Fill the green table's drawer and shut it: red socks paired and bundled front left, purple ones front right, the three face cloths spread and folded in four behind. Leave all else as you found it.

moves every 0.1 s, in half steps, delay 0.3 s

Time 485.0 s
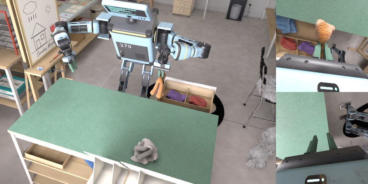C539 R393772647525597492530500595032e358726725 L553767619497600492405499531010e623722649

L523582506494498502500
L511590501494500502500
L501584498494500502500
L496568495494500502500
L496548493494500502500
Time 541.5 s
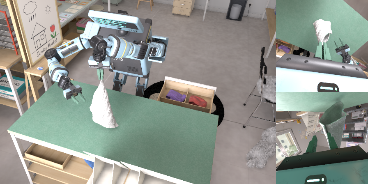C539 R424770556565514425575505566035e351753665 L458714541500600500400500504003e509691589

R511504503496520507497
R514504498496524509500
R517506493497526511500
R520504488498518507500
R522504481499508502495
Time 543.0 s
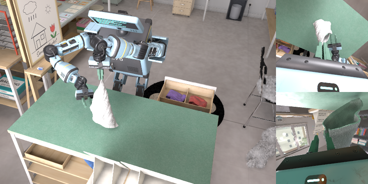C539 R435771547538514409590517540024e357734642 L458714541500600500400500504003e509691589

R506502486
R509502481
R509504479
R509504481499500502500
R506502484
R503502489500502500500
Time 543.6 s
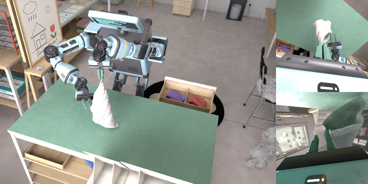C539 R437771544538514409590517540024e359735640 L458714541500600500400500504003e509691589

hold
R502500499
hold
hold
hold
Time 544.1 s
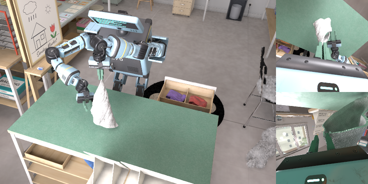C539 R438772541537514408590518540024e361736637 L458714541500600500400500504003e509691589

hold
hold
R500500500500500500507
R503500503500498500500
R504502505
R503502503
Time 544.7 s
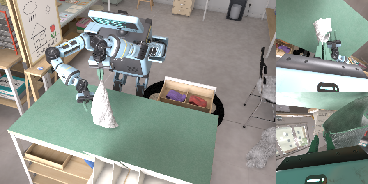C539 R438772541537514408590518540024e361736637 L458714541500600500400500504003e509691589

R501500502
hold
R500500500
hold
hold
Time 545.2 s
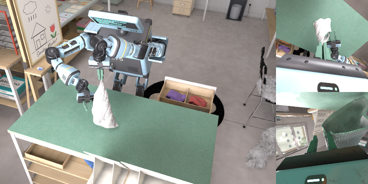C539 R439772542538514409590518540031e361736637 L458714541500600500400500504003e509691589

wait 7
R497500505
R496498509
R494498514502500499500
R493496519
R491496521e489492513
R491496521e489492513
R494496516499500498500e493496510
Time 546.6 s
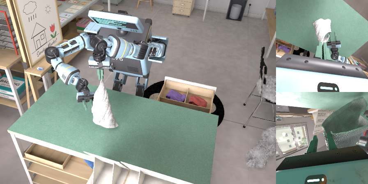C539 R438772543538514409590517540031e360735638 L458714541500600500400500504003e509691589

R495500512e496502507
R497500505
hold
hold
hold
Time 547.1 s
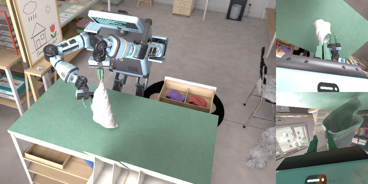C539 R436771548538514409590517540031e357734642 L458714541500600500400500504003e509691588

hold
hold
hold
hold
hold
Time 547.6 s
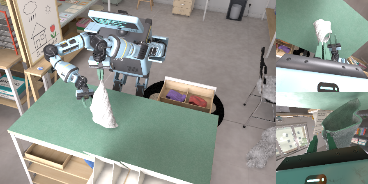C539 R436771548538514409590517540031e357734642 L458714541500600500400500504003e509691588

hold
hold
hold
hold
hold
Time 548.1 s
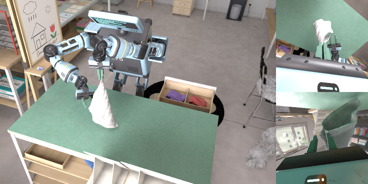C539 R436771548538514409590517540031e357734642 L458714541500600500400500504003e509691588

hold
hold
hold
hold
hold
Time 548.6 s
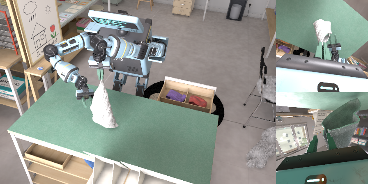C539 R436771548538514409590517540031e357734642 L458714541500600500400500504003e509691588

hold
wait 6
R503502495
R505502488
R507502481
R510504476501502502500
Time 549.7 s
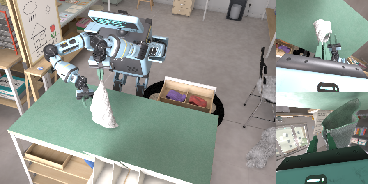C539 R436771548538514409590517540031e357734642 L458714541500600500400500504003e509691588

R509504474
R510502476498500501500
R507502481
R506502486
hold
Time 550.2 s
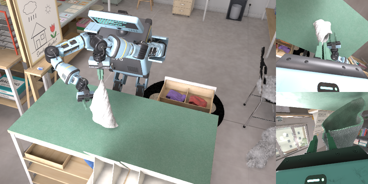C539 R438772543538515408590517540031e361734638 L458714541500600500400500504003e509691588

hold
R500500500
hold
hold
hold
